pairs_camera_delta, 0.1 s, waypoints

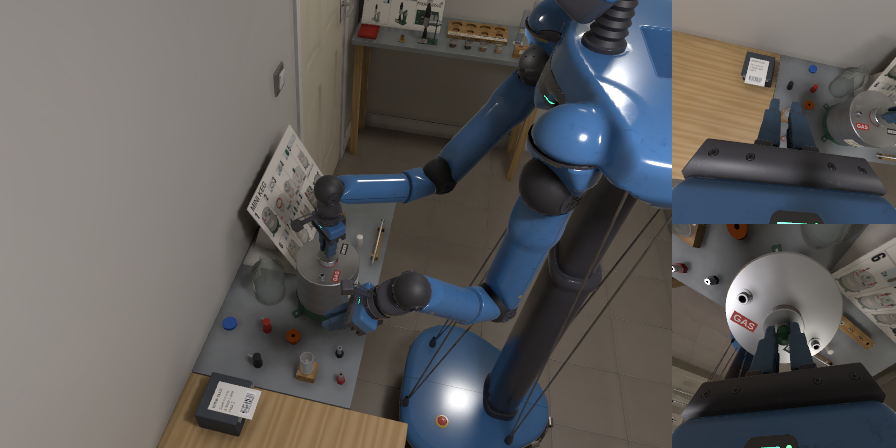R -22 69 1468, -2 68 73, -55 -62 56, 19. L -11 211 1163, -71 37 61, 21 -71 67, 15. Base. Camera 1355, 2 -68 -73

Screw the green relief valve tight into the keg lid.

R: position x=-1 y=+1 z=+0 rotation rx=+0.0 ry=-0.5 rz=-0.6 grip=+10 | L: position x=+0 y=+0 z=+0 | base forward=+0 left=+0 turn_left=+0.0
